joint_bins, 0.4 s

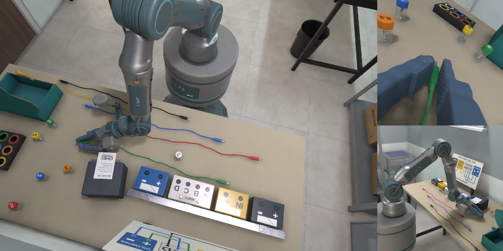R joints 2 47 121 -124 61 -19, 608 -201 33, 54 -75 -38, -77 -63 14, 10. Torso joints 113. Base. Camera 712 258 830, -39 -16 -91, -45 89 4

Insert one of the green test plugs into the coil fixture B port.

106 74 141 174 115 81 18 128 128 128 128
